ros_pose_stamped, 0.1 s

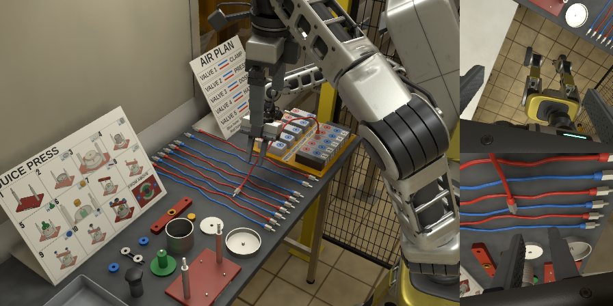R 494 -196 125, 3 39 -92, -100 7 -1, 27. L 361 182 564, 0 0 -100, 0 -100 0, 110. Base. Camera 183 828 952, 28 -75 -60, -93 -36 0
right_pose: {position: {x: 0.4939, y: -0.1964, z: 0.1252}, orientation: {x: -0.668, y: 0.716, z: 0.135, w: 0.150}}
right_gripper: {position: 0.0266}
left_pose: {position: {x: 0.3608, y: 0.1816, z: 0.5636}, orientation: {x: 1.000, y: 0.001, z: 0.001, w: 0.000}}
left_gripper: {position: 0.1100}
base: {forward: 0.0000, left: 0.0000, turn_left: 0.000}

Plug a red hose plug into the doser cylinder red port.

right_pose: {position: {x: 0.5305, y: -0.2059, z: 0.0917}, orientation: {x: -0.605, y: 0.740, z: 0.183, w: 0.230}}
left_pose: {position: {x: 0.3608, y: 0.1815, z: 0.5635}, orientation: {x: 1.000, y: 0.001, z: 0.000, w: 0.000}}
